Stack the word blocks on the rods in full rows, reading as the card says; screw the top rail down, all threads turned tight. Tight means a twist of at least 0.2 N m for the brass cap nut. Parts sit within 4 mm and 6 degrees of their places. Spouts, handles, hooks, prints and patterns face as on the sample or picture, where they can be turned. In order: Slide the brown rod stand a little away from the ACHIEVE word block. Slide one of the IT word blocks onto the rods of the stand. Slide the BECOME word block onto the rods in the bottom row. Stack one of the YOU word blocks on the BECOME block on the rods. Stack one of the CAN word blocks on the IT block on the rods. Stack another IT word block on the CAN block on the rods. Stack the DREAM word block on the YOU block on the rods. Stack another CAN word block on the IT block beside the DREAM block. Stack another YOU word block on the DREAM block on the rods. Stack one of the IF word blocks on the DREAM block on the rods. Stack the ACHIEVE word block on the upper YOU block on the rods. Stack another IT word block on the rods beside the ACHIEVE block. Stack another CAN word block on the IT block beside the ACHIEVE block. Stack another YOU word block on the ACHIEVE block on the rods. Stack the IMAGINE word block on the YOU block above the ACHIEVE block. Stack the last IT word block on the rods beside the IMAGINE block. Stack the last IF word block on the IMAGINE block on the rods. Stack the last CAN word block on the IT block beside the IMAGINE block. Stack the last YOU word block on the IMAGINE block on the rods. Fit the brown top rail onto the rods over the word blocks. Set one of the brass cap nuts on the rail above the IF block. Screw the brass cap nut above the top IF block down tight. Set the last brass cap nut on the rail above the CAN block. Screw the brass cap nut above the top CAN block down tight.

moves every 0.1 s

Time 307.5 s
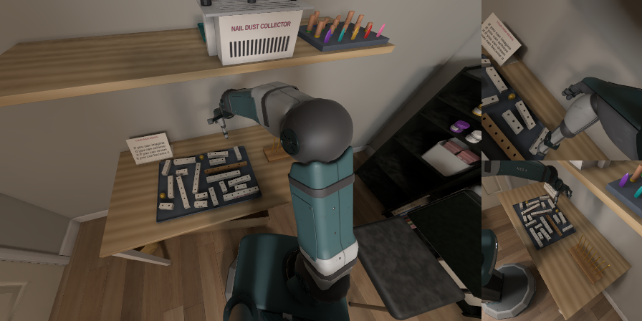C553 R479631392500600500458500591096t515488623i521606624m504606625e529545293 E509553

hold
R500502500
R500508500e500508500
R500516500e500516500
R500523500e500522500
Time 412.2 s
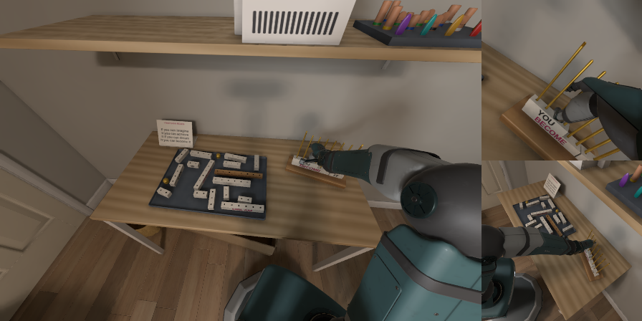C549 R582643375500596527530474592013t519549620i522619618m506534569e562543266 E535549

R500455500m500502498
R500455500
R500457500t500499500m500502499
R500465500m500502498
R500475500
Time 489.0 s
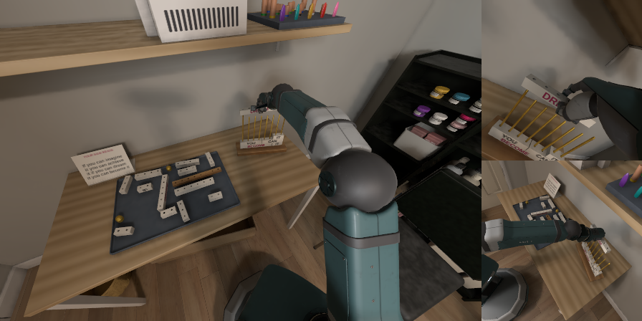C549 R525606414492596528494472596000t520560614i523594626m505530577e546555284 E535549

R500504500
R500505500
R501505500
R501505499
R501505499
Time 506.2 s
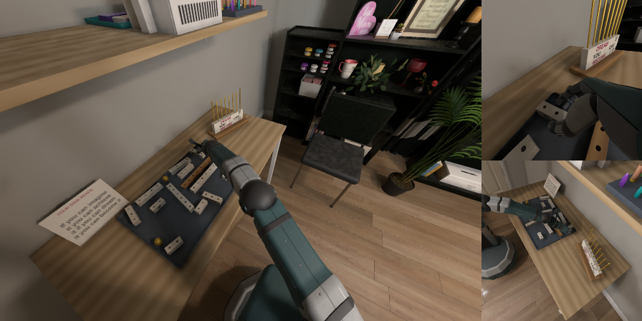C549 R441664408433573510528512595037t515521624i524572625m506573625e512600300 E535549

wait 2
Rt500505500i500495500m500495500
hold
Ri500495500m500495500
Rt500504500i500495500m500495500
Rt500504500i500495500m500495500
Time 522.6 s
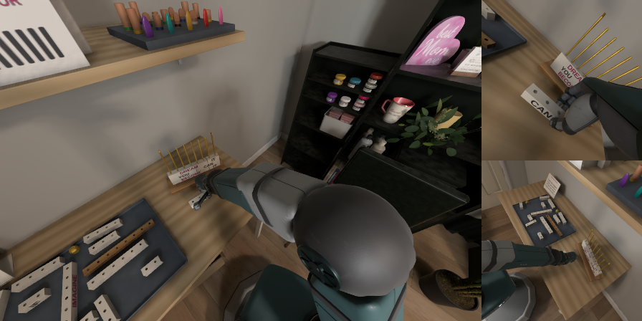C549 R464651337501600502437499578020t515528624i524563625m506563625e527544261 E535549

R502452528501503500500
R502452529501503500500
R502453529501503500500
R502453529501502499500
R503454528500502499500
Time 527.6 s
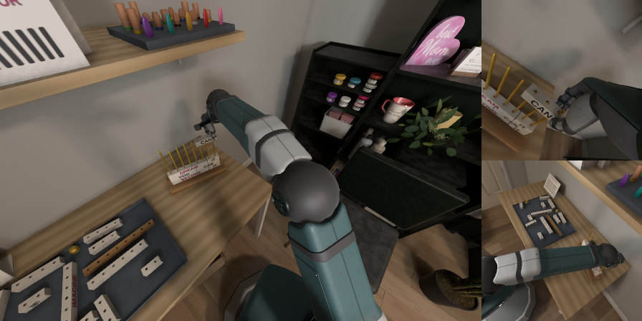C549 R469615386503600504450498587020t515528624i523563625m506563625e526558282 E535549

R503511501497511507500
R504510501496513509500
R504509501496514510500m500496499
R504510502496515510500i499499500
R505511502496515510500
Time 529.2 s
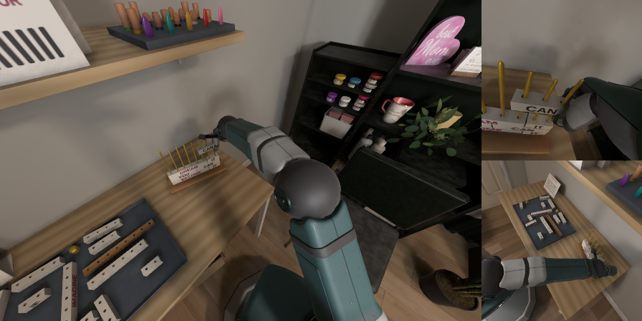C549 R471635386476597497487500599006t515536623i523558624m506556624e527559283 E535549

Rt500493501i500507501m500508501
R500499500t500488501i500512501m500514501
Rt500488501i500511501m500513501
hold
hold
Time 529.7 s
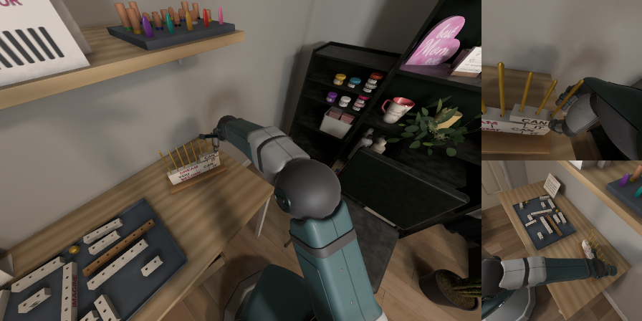C549 R471634386476597497487500599032t515524624i523570625m506571625e527559283 E535549

hold
hold
hold
R500490500t500499500i500502500m500501500
R500479500
R500465499
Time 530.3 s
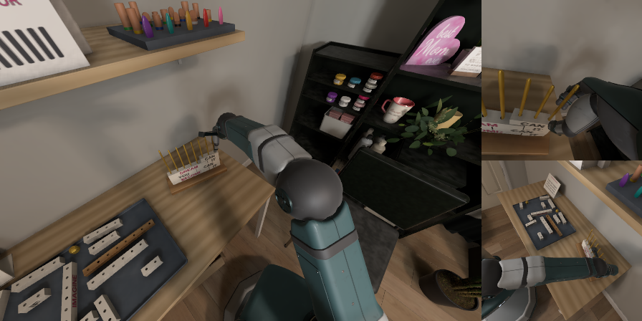C549 R471630386476597497487500599035t515522624i524572625m506572625e527558282 E535549

R500455500t500499500
R500449500
R501450500
R500457500
R500468500
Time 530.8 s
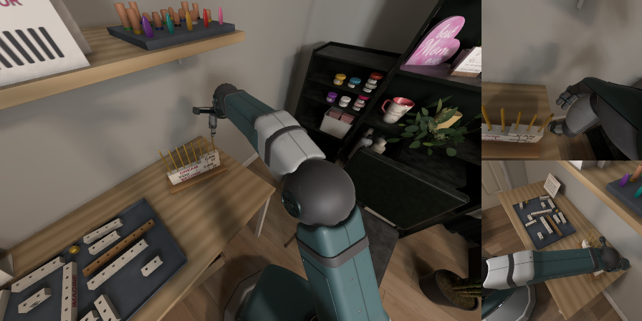C549 R471607386476597497487500599037t515521624i524573625m506572625e529555279 E535549

R500484499
R500495500
hold
R500500500
hold
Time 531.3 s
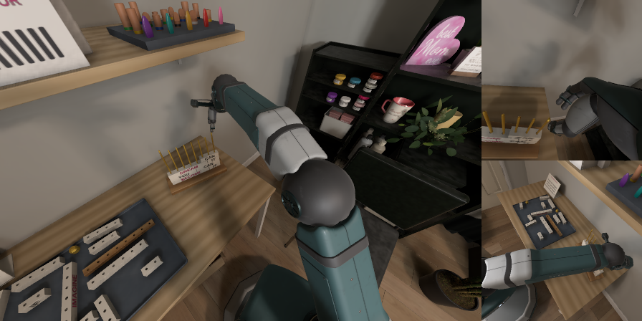C549 R471602386476597497487500599037t515521624i524573625m506572625e529555279 E535549

B496500499
B490500498
R499500499 B482500495
B474500493
B466500491
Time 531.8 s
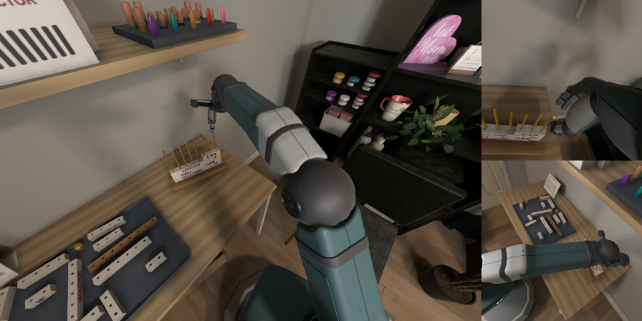C549 R471603386476597497487500599037t515521624i524573625m506572625e528555279 E535549

B460500490
B454501488
B448501486
B442501486
B437501486
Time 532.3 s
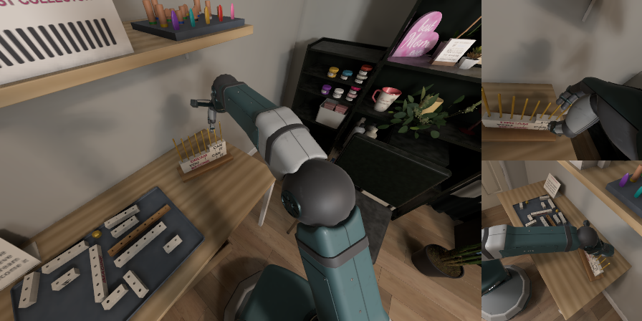C549 R471602386476597497487500599037t515521624i524573625m506572625e528555279 E535549

B434501484
B430501483
B428501483
B426501482
B425501482
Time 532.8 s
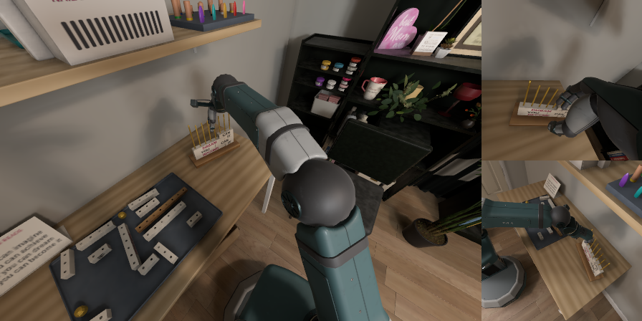C549 R471602386476597497487500599037t515521624i524573625m506572625e529555279 E535549

B424501481
B425501482
B427501482
B430501482
B433501483
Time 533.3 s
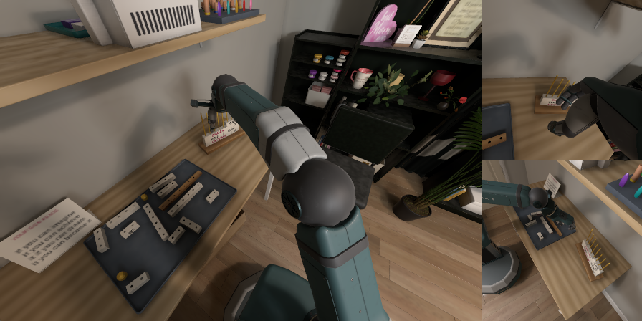C549 R471602386476597497487500599037t515521624i524573625m506572625e529555280 E535549

B436501485
B441501486
B446501487
B452501488
B458501490
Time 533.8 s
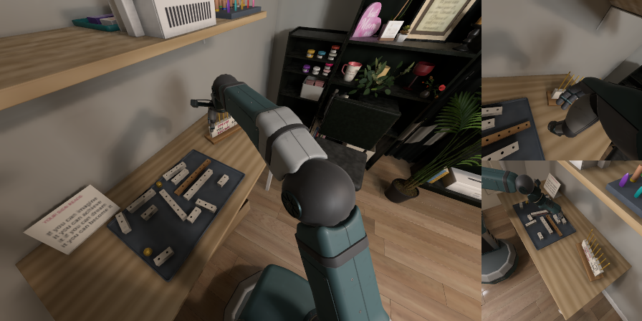C549 R471602386476597497487500599037t515521624i524573625m506572625e528555278 E535549

B465501492
B472501495
B479500497
B487500498
hold
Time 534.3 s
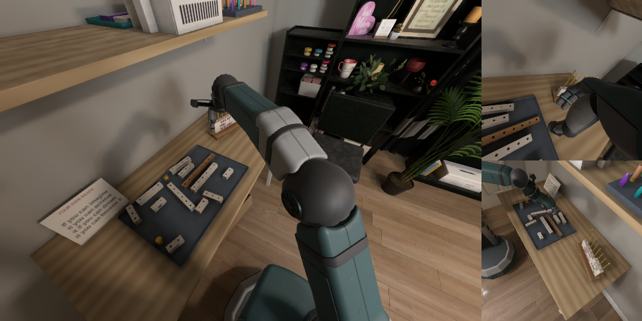C549 R471602386476597497487500599037t515521624i524573625m506572625e529555280 E535549

hold
hold
hold
hold
R501506494500502502500
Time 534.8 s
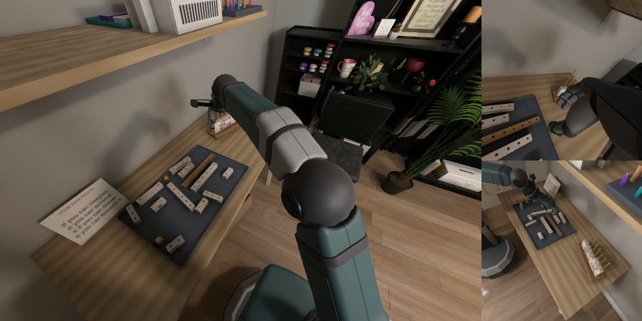C549 R471602386476597497487500599037t515521624i524573625m506572625e529555279 E535549

R501513487500503504500
R500522477499505506500
R500530471499507508500
R501535466499508509500
R502537464499508510500
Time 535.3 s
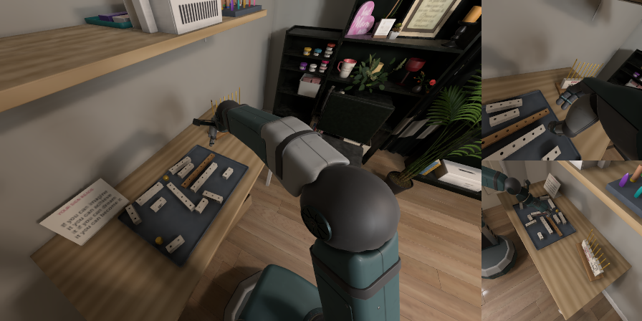C549 R471613376466594499496500600037t515521624i524573625m506572625e532547269 E535549

R502538463498508510500
R501539463498508510500
R501538464498508510500
R502538464497508511500
R502538464497507510500
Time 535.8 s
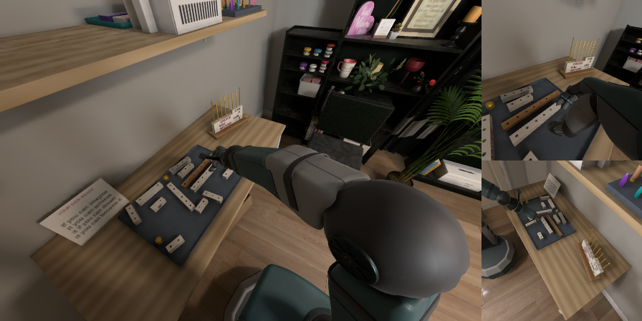C549 R471632358449586503510503599037t515521624i524573625m506572625e534542261 E535549

R502537464497507510500
R502534468498506510500
R502530472498505509500
R502525479498504506500
R501520485498502504500
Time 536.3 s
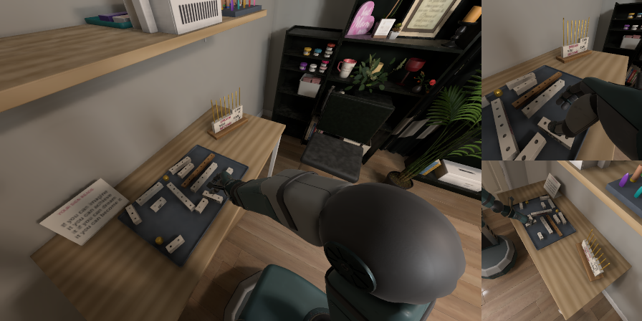C549 R472651341435576506521510597037t515521624i524573625m506572625e532543261 E535549

R500515491499501502500
R500511496
hold
hold
hold
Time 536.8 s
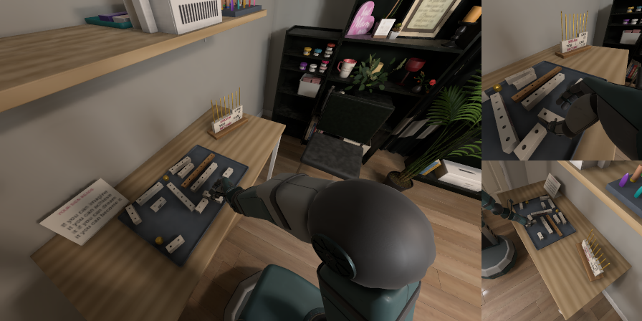C549 R472655338434574506521511597037t515521624i524573625m506572625e531544263 E535549

R498505500
R497510501500500501500
R497513501
R498513501
R499513500
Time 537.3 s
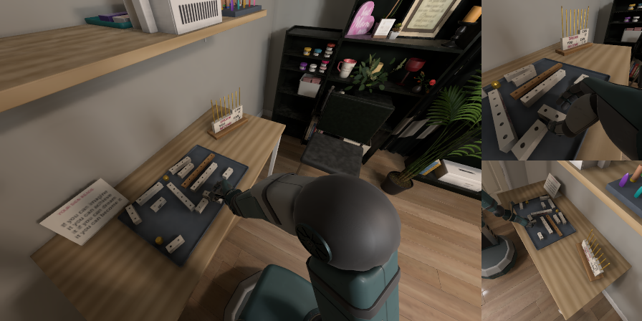C549 R470661339433574506521511597037t515521624i524573625m506572625e528546266 E535549

R500513500
R500510500
R500506500
hold
R501500500
hold
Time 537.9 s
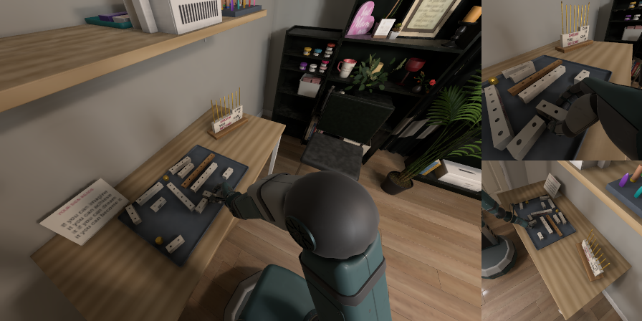C549 R471664339433574506521511597037t515521624i524573625m506572625e526549269 E535549

hold
Rt500505500i500495500m500495500
hold
Rt500505500i500495500m500495500
Rt500504500i500495500m500495500
Rt500504500i500495500m500495500
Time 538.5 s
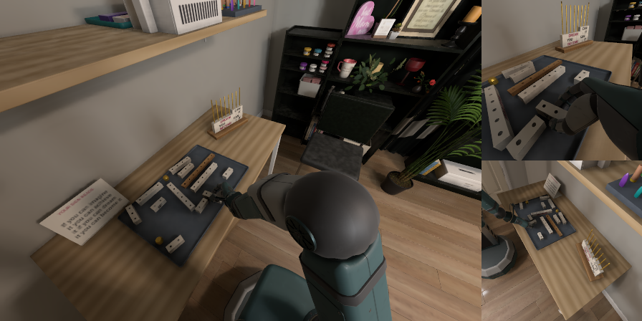C549 R471664339433574506521511597025t515527624i524567626m506566625e526549269 E535549

Rt500504500i500495500m500495500
Rt500501500i500499500m500499500
Rt501505499i500498499m500499499
Rt501509497i499496498m500497498
Rt501511497i499495498m500495498
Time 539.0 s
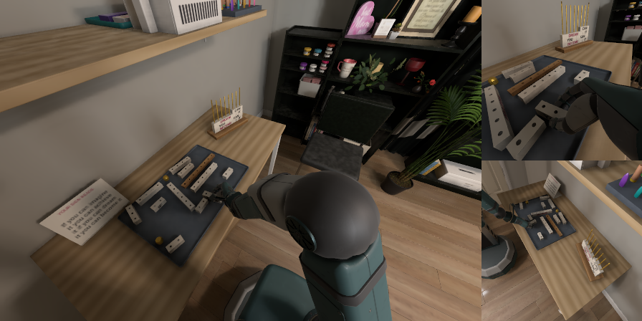C549 R471664339433574506521511597022t515528624i524565625m506564625e526549269 E535549

hold
Ri500494499
hold
hold
R500492500
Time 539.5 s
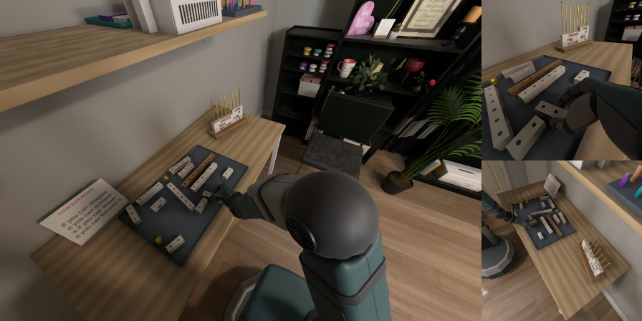C549 R471664339433574506521511597021t515529624i524564626m507564625e526549269 E535549

R500485501
R501481506502499498500
R501482514504497496500
R500492520505495494500
R500502522506495493500
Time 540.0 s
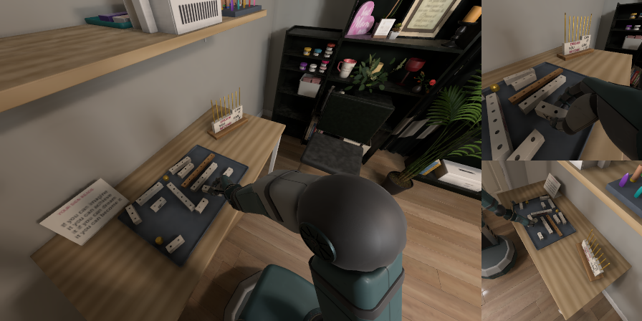C549 R471657344437577507518506598021t515529624i524564626m507564625e529546267 E535549

R501512517505496495500
R501516509
R501515503501499499500
R501511501
R501506500
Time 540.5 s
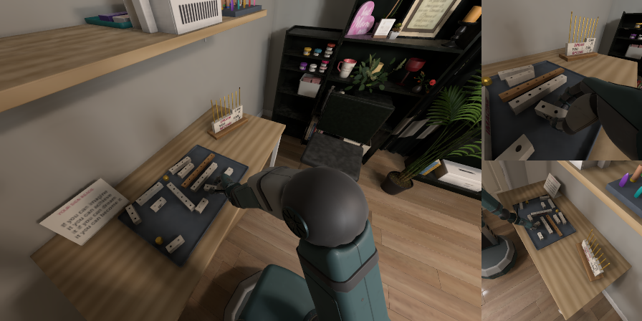C549 R471664349440580508514500599020t515529624i524564626m507564625e526551273 E535549

hold
hold
R499500500500496495500t501507499i499496499m500496499
R498499501499492490500t500502500i500499500m500499500
R498499501499489486500t500499500i500501500m500501500
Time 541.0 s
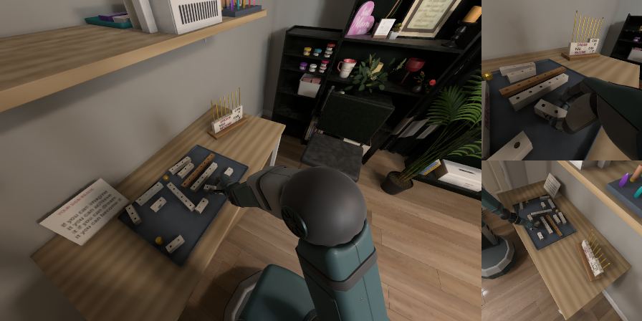C549 R471664349446584505509500600021t516528624i524564626m507564625e526551273 E535549

R498499501500487485500t499499500i500502500m500502500
R497498501501485484500
R497498501501483483500
R497499501502481483500
R497499501504480483500
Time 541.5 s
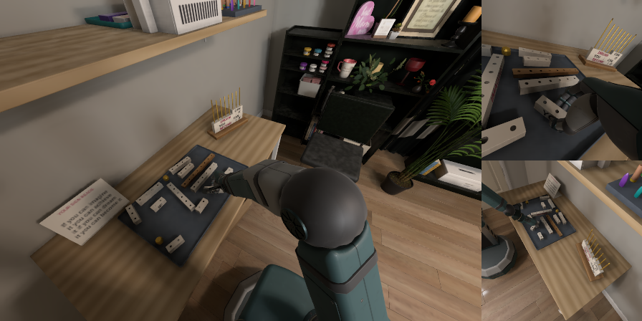C549 R471664349473596495481500598024t515527624i524567626m507565625e526551272 E535549

R497500500505480485500
R497500499506479486500
R497500499507479486500
R497500498507479487500
R497500498508480488500
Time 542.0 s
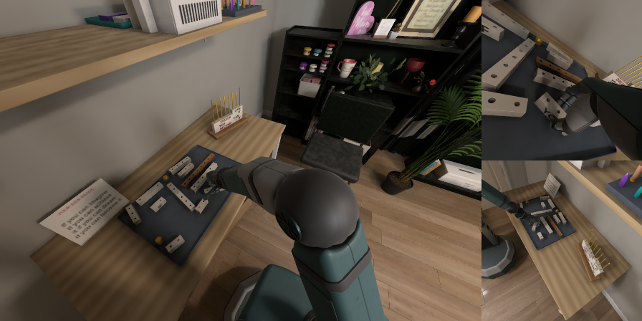C549 R470665349500600500446500584024t515527624i524567626m507565625e524552272 E535549

R498500498508482490500t500500499i500499500
R499500498507484491500
R499500498507486493500
R499500498507488494500
R499501498506489495500
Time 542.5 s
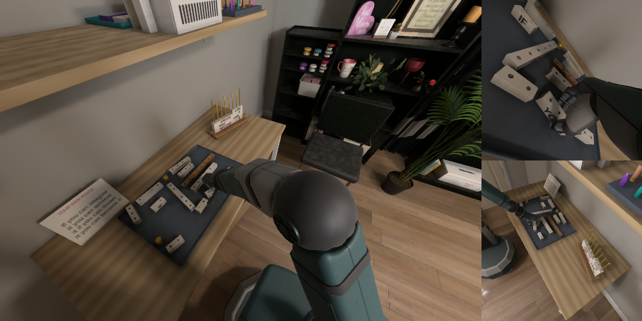C549 R470664348513598516424500565025t515526624i524566626m507565625e523551271 E535549

R499501499504493496500
hold
Rt500500501
hold
hold
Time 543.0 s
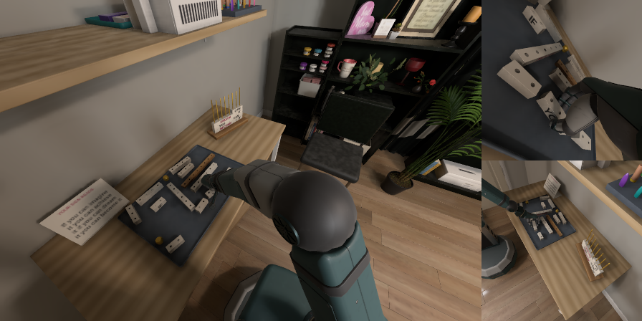C549 R470665348515597520420500560025t515526624i524566626m507565625e523551271 E535549

hold
R500500499
hold
R500500499500500500500t500501500
hold
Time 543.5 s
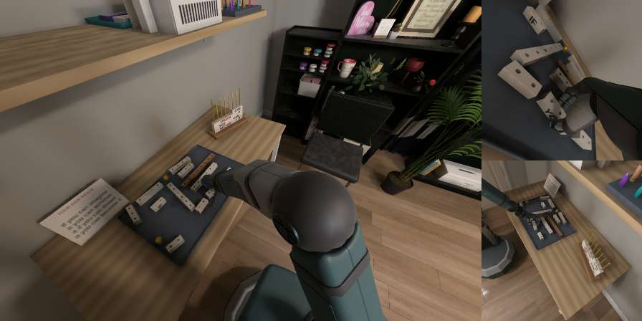C549 R470665348515597520420500560025t515526625i524566626m507565625e523551271 E535549

hold
Rt500506500i499493500m500495500
hold
Rt500501500i500498500m500494500
Rt501505499i500497499m499499499
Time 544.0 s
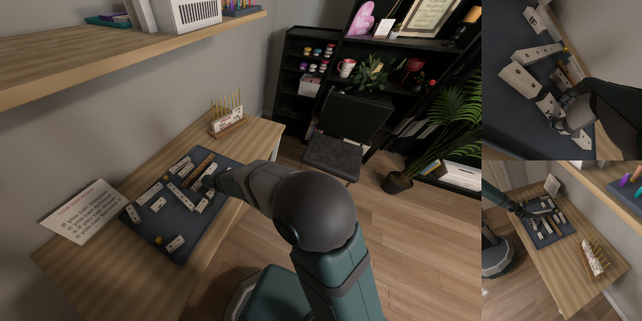C549 R470665348515597520420500560021t514527625i524563626m507562626e523551271 E535549

Rt501510497i499496498m499498498
Rt502514496i499494498m499497498
Rm500496498
Rm500495498
Ri499493498
Rt501511497
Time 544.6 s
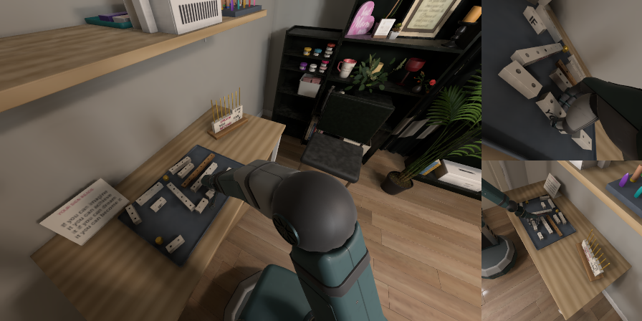C549 R470665348515597520420500560020t515529624i524564626m506563625e523551271 E535549

hold
R501495500
R502487500
R508479502500502500500
R518475505500504500500
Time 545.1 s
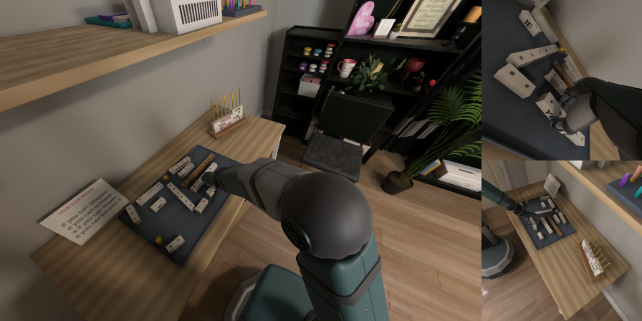C549 R472659349515597520421500562020t514529624i524563626m506563625e525549269 E535549

R529477509500506500500
R538480512500508500500
R544483514500510500500
R548483515500511500500
R551483515500511500500
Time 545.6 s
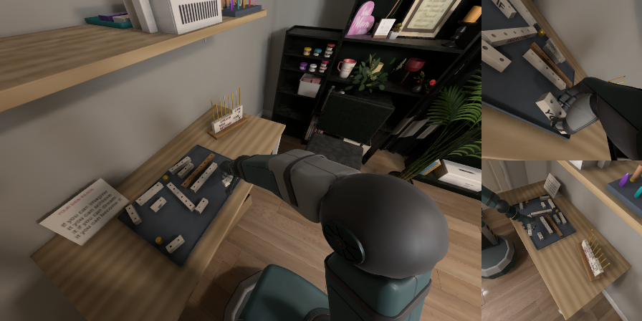C549 R490650354517597517431499572020t514529624i524563626m506563625e535544264 E535549

R553482515500511500500
R553482514500511500500
R553483513500511500500
R553483512500512500500
R554482512500512500500
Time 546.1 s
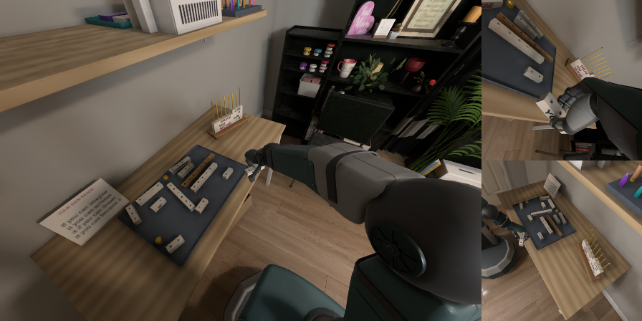C549 R519640361519597513449499586020t514529624i524563626m506563625e544540260 E535549

R555483511500511500500
R555483510501511500500
R555483508501511500500
R554482508500511500500
R555483507500511500500
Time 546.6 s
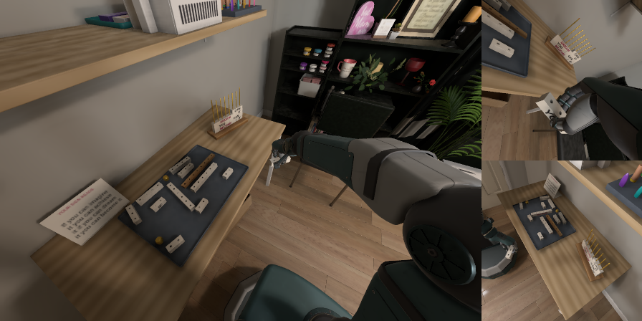C549 R544632365521597510465498594020t514529624i524563626m506563625e551538257 E535549

R555484506500512500500
R555483505501511500500
R555483504501511500500
R556483504500511500500
R555483503500511500500
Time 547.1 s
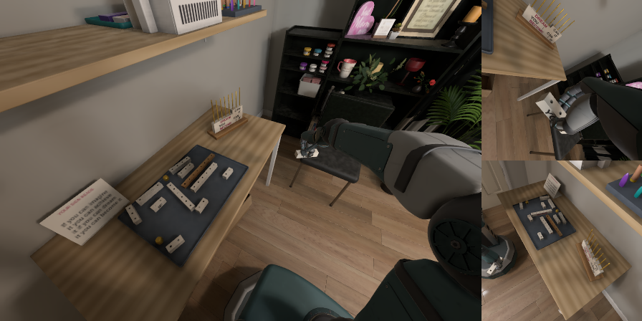C549 R574622367522597505487498599020t514529624i524563626m506563625e557538255 E535549

R555483502500511500500
R555483500501511500500
R555483499501510500500
R555483499500510500500
R555483498500510500500
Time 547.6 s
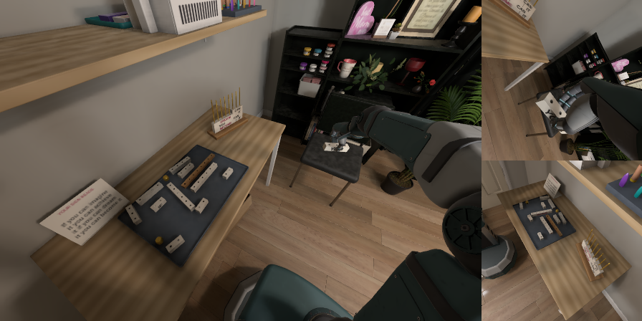C549 R601614367522598501506497600020t514529624i524563626m506563625e562539257 E535549

R555483497501510500500
R555483495501510499500
R555483495500509499500
R554483494500509500500
R553484494501509500500
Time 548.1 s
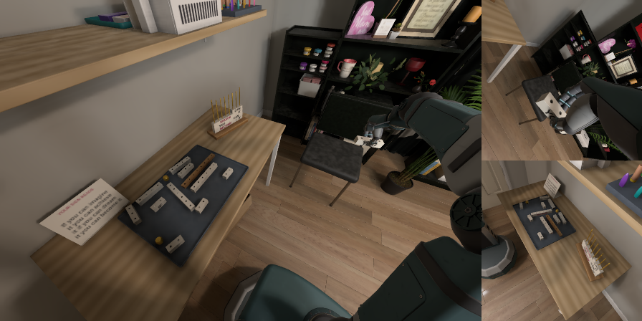C549 R629605365522598498524497597020t514529624i524563626m506563625e570542260 E535549

R547485493501508500500
R538488494500506500500
R525493495500504500500
R512497497
hold
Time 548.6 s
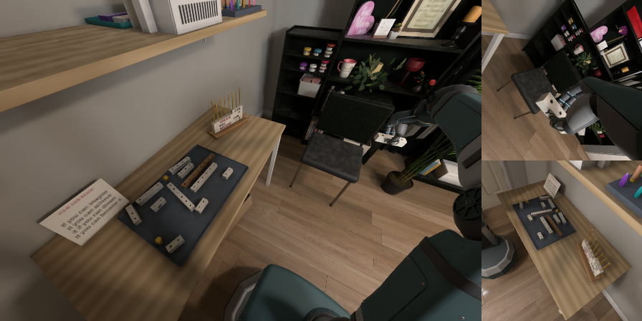C549 R642601363522598496532496595020t514529624i524563626m506563625e576544263 E535549

hold
hold
B502500502
B508500507
B517500515
R501501502500500500500 B527501523
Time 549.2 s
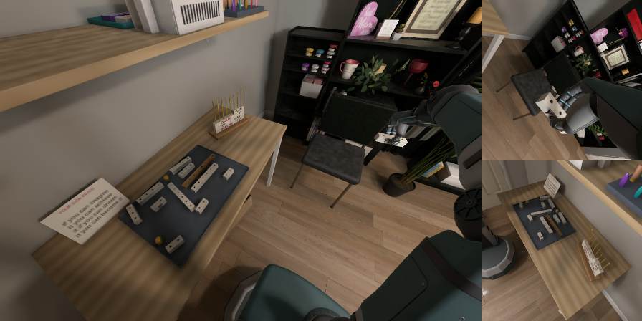C549 R642600363522597497532496595020t514529624i524563626m506563625e576544263 E535549

R500501502 B536501530
Rt503511497 B544501535
B551502541
B557503548
R499500501 B563503552
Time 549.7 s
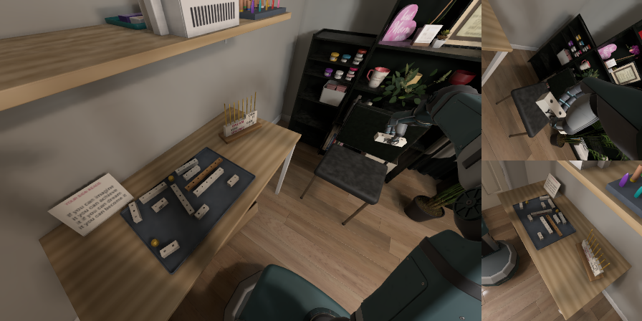C549 R642601363522598497531496595020t515529624i524563626m506563625e576544263 E535549

B567503553
B570504557
B572504560
R499500501 B572504559
B572504557
